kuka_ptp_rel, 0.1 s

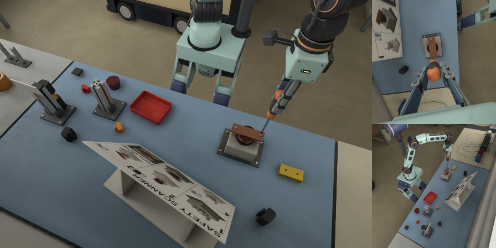R joints -25 19 22 85 -7 77 -49, 393 330 1105, 0 0 -100, -99 -13 0, 31. Torso joints 324. Base. Camera 828 237 1573, -49 -20 -84, -37 93 0

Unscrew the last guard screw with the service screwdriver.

PTP_REL {A1 -1.24, A2 -0.51, A3 -1.78, A4 0.49, A5 0.78, A6 -0.58, A7 11.54}
GRIP(0.0)
